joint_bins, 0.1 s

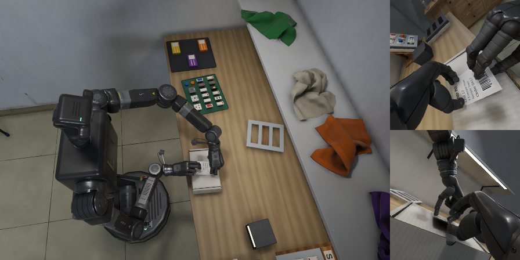R joints 15 13 -67 96 105 69 -84, 448 2 904, 83 1 -56, 55 -11 83, 19, tips 15 28 124, 24 63 126, 6 62 125, -10 41 65, -22 39 58. L joints 73 17 -93 60 111 -50 -56, 529 0 888, 1 0 -100, -6 100 0, 39, tips 15 -19 124, 24 -73 125, 6 -73 125, -10 -40 66, -21 -39 59. Torso joints 374. Base. Camera 336 -469 2234, 9 46 -88, 99 -12 3

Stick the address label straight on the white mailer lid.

128 128 128 128 128 128 128 49 128 129 128 128 128 128 128 128 128 128 128 128 128 128 128 128 128 128 128 128 128 128 112 128 128 128 128 128 128 128 128 128 128 128 128 128 128 128 128 128 128 128
